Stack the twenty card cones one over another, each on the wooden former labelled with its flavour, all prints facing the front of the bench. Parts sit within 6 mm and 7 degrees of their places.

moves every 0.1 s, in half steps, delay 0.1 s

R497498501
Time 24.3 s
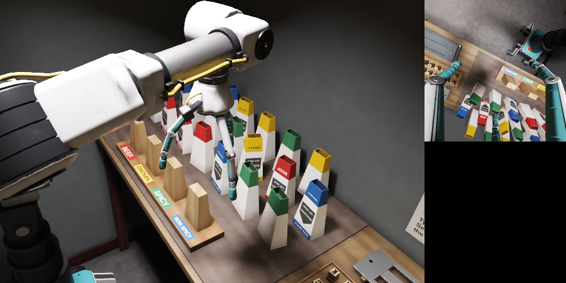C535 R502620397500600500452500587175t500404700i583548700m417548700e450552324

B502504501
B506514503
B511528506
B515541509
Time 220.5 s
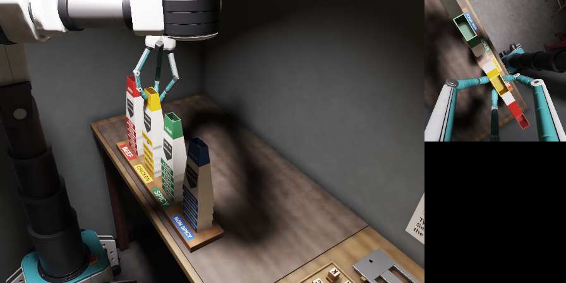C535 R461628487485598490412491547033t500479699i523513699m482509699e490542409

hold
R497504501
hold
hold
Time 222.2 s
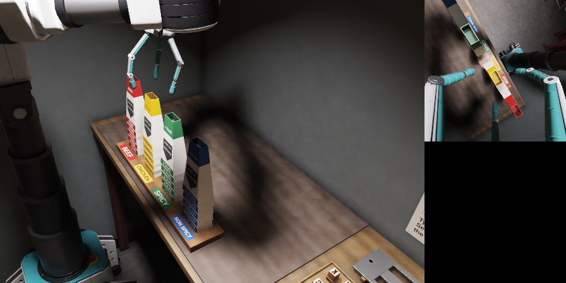C535 R462616487485599491412491547108t500440700i552530700m448530700e489537407

R546406532
R548430536
R544450531
R527470521
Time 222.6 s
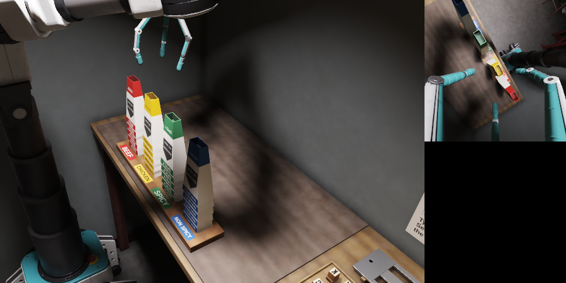C535 R468600491485598491412491547108t500440700i552530700m448530700e488531410

hold
hold
hold
hold
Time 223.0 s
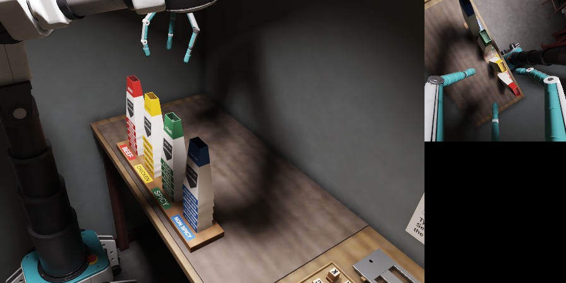C535 R472597494485598491412491547108t500440700i552530700m448530700e489530412

hold
hold
hold
hold
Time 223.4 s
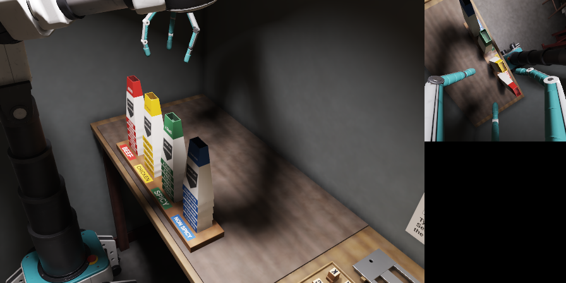C535 R472597494485598491412491547108t500440700i552530700m448530700e489530412

hold
hold
hold
hold
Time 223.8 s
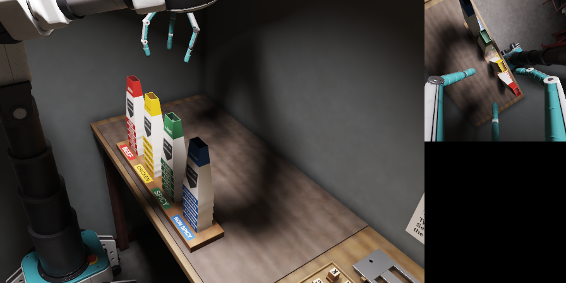C535 R472597494485598491412491547108t500440700i552530700m448530700e489530412

done
